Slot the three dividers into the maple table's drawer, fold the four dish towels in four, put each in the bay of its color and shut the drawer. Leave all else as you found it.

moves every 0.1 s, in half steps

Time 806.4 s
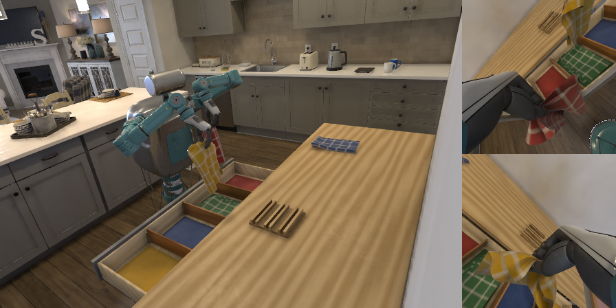C525 R461626544504600497582495443001t514532626i522547624m504550625e378614541 L460634630480597514421475556000t514464625i518449626m504449626e495589694

L469514520503500506500
L482510512
L494504503
hold
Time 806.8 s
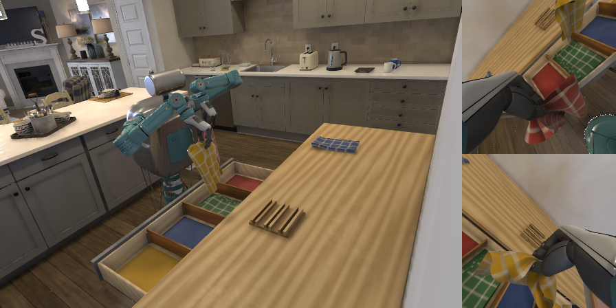C525 R461626544504600497582495443001t514532626i522547624m504550625e378614541 L455636633478596515421473556000t514464625i518449626m504449626e495589694

hold
hold
hold
hold
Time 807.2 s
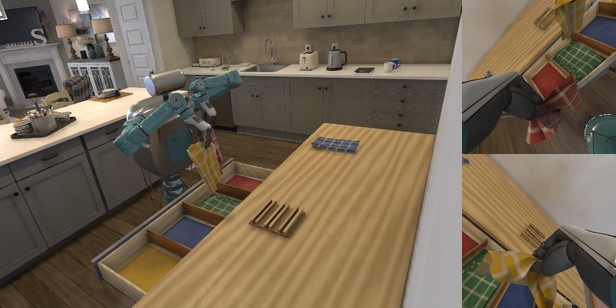C525 R461626544504600497582495443001t514532626i522547624m504550625e378614541 L456636633478596516421473556000t514464625i518449626m504449626e495589694

hold
hold
L496512503500500502500
L494526503502500502500e504506499
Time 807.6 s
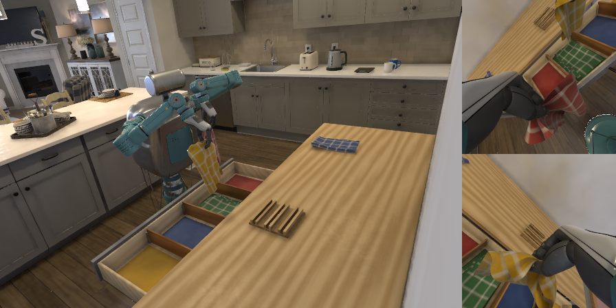C525 R461626544504600497582495443001t514532626i522547624m504550625e378614541 L455637633477596516422472556000t514464625i518449626m504449626e496589694

L502534500502500502500e504508499
L509532492e508514500
L518530488500500502500
L522528486
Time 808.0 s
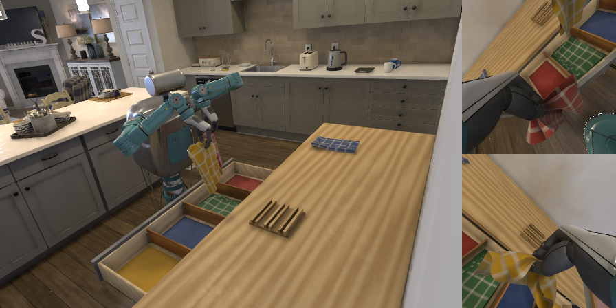C525 R461626544504600497582495443001t514532626i522547624m504550625e378614541 L457644632476596517422471555000t514464625i518449626m504449626e497592693

L525524483
L529522480
L531520480
L531520480
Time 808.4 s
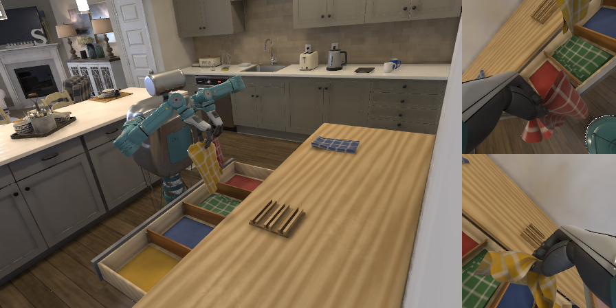C525 R461626544504600497582495443001t514532626i522547624m504550625e378614541 L463649628476595517422470555000t514464625i518449626m504449626e499597693

L528520478
L528522478
L529522480
L529522480
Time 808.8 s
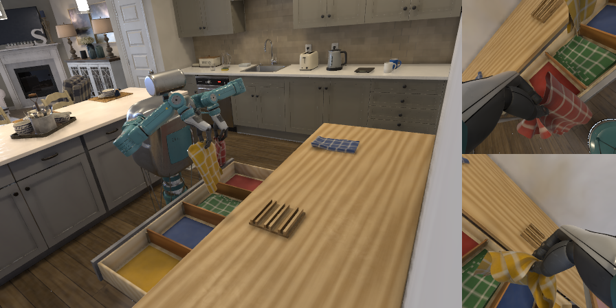C525 R461626544504600497582495443001t514532626i522547624m504550625e378614541 L469654623476596517422470555000t514464625i518449626m504449626e500600692

L527524481
L527524481
L527526483500500498500
L527528483
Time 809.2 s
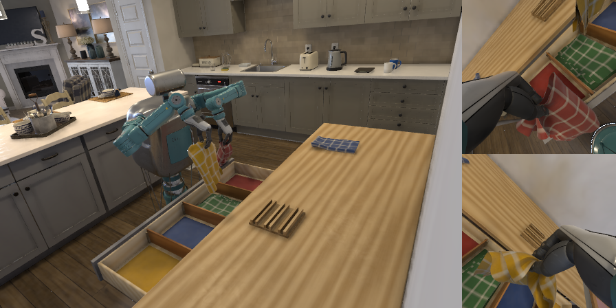C525 R461626544504600497582495443001t514532626i522547624m504550625e378614541 L475659619476596517422471555000t514464625i518449626m504449626e500604690

L525528483
L525526483
L525526483498500498500
L525528483e501512496
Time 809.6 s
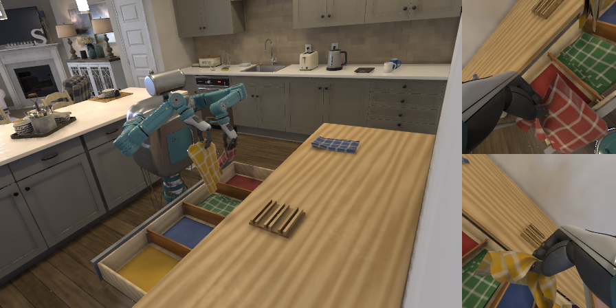C525 R461626544504600497582495443001t514532626i522547624m504550625e378614541 L480665615477596517422471555000t514464625i518449626m504449626e501608689

L525528483e499508492
L525528483500500498500e498510490
L523528481e500520492
L525530483498500498500e500520492
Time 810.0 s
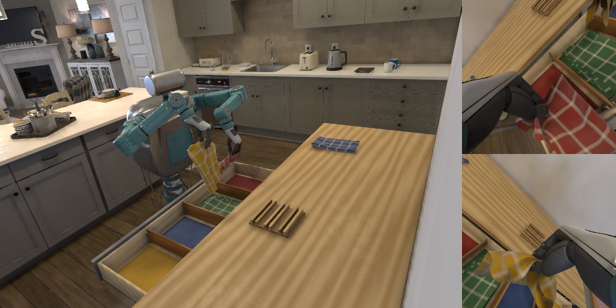C525 R461626544504600497582495443001t514532626i522547624m504550625e378613541 L486671611477596517422472556000t514464625i518449626m504449626e501611687

L525528483
L525528483
L523528483500500498500
L523530483
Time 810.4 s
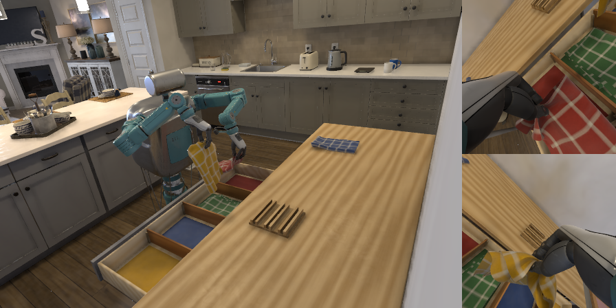C525 R461626544504600497582495443001t514532626i522547624m504550625e377613541 L490676608478596516422473556000t514464625i518449626m504449626e500615685

L525528483498500498500
L525528483
L523530483498500498500
L523528483
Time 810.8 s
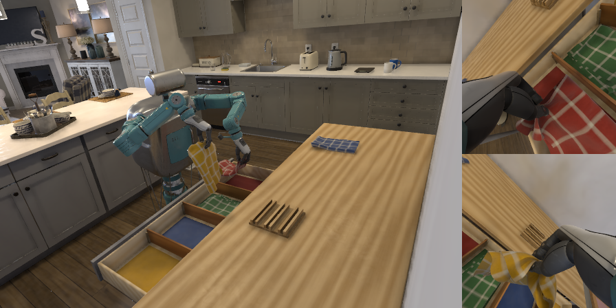C525 R461626544504600497582495443001t514532626i522547624m504550625e378613541 L496683604479597515421474556000t514464625i518449626m504449626e500619682

L523528483500500498500
L525528483
L523530483497500496500
L524530485
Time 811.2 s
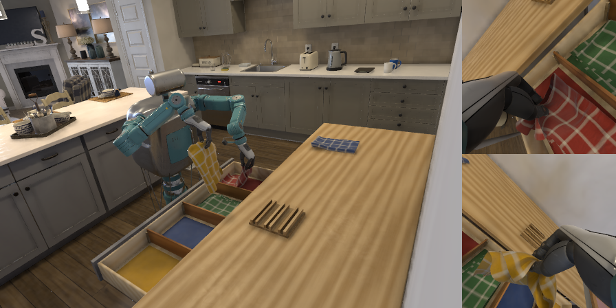C525 R461626544504600497582495443001t514532626i522547624m504550625e378613541 L501689600480597514421475556000t514464625i518449626m504449626e498623679

L522532486497500496500
L522532486497500496500
L522532486497500494500
L522532486497500494500e491514485
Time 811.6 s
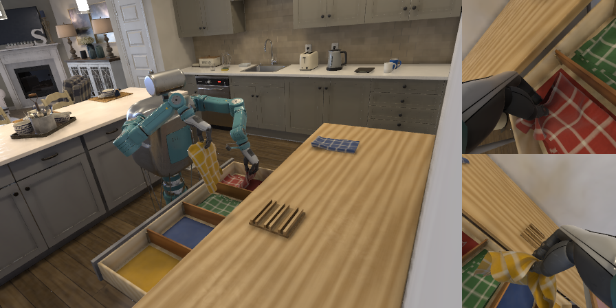C525 R461626544504600497582495443001t514532626i522547624m504550625e378613541 L506696597482598513420478557000t514464625i518449626m504449626e497628677

L521530484e489514486
L522530486497500496500e491518485
L520532486495500495500e491520487
L520534486495500493500
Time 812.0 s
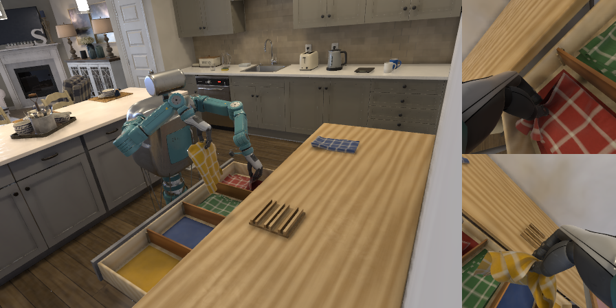C525 R461626543504600497582495443001t514532626i522547624m504550625e378614541 L511703594485598511420482557000t514464625i518449626m504449626e495632674

L518534486495500493500
L516534487495500495500
L518534488497498494500
L516532489497500493500
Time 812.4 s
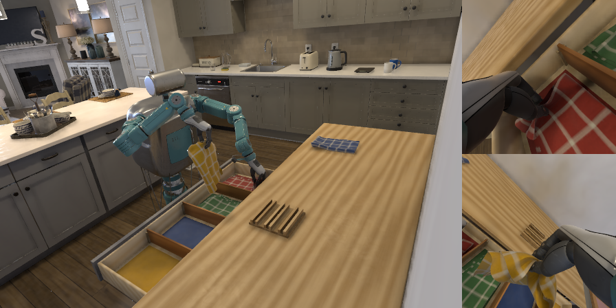C525 R462626544504600497582495443001t514532626i522547624m504550625e378613541 L515711591489599508419487557000t514464625i518449626m504449626e492637671

L511524494497500494500
L507514497497500496500
L504506497
hold
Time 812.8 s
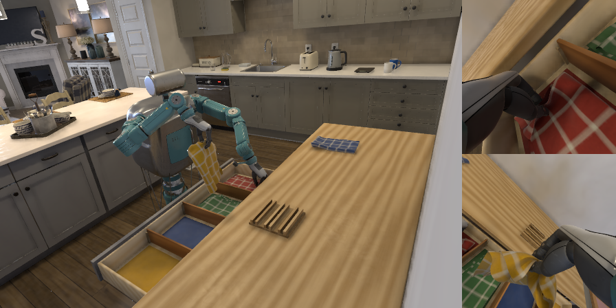C525 R461626544504600497582495443001t514532626i522547624m504550625e378613541 L517714590492599506419490558000t514464625i518449626m504449626e490639669

hold
hold
L502502500
L502504500
L502506498
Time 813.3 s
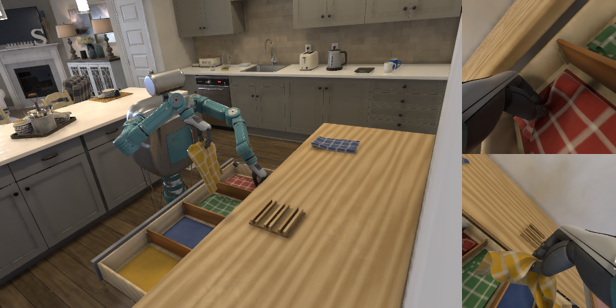C525 R461626544504600497582495443001t514532626i522547624m504550625e378613541 L517714589492599506419490558000t514464625i518449626m504449626e490640669

L504508497
L504508497
L504508499
hold
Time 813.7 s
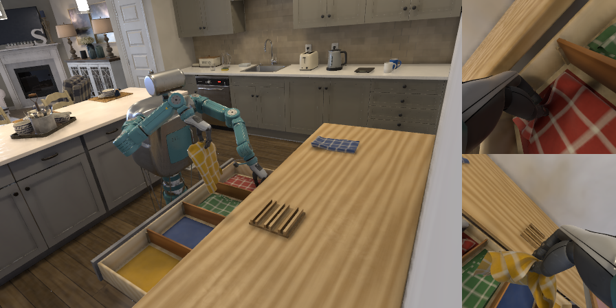C525 R461626544504600497582495443001t514532626i522547624m504550625e377613541 L518715589492599506419490558000t514464625i518449626m504450626e489640668

hold
L500506500
hold
L502500500
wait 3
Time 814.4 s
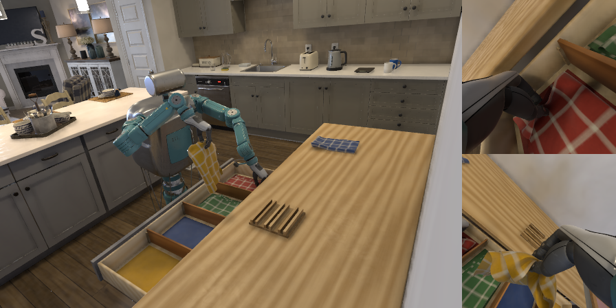C525 R461626544504600497582495443001t514532626i522547624m504550625e378614541 L518715589492599506419490558000t514464625i518449626m504450626e489640668

hold
L500500500
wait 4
Lt502484494i502509496m501502497
Lt501499498i503495500m500489500
Lt501509499i502485501m500485500
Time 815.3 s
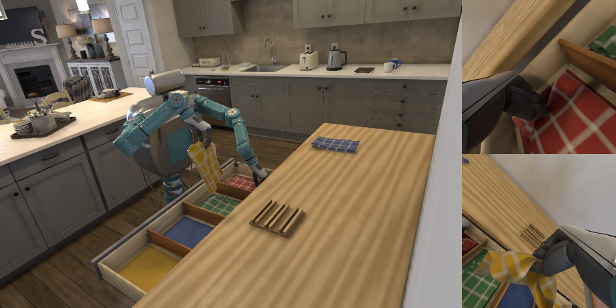C525 R461626544504600497582495443001t514532626i522547624m504550625e378613541 L518714589492599506419490558001t514465625i519449626m504448626e489640668

Lt501511499i502483500m500488499
Lt500511500i501484500m500490499
Lt500505500i501494499
Lm500497500
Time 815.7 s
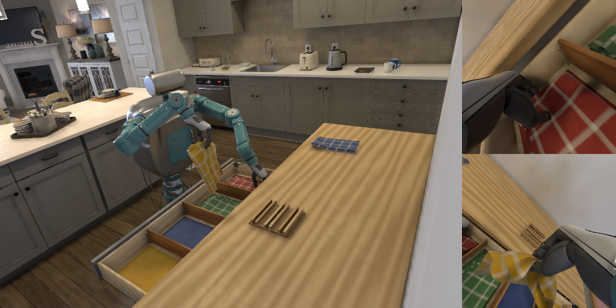C525 R461626544504600497582495443001t514532626i522547624m504550625e378613541 L518715589492600506419490558027t515474624i521431626m504433625e489640668

hold
hold
hold
Lm500498501
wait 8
Lm500498500
L500490502498500498500
L500480502
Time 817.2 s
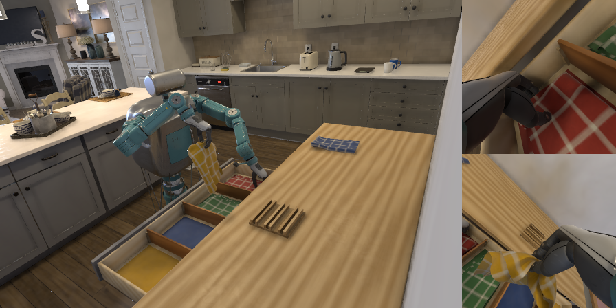C525 R461626544504600497582495443001t514532626i522547624m504550625e378614541 L518714589493600505419491558029t515475624i521432625m504431626e490640669

L500474502497500496500
L500474500
L500472500500500498500m500499499
L500470500498500498500m500500499
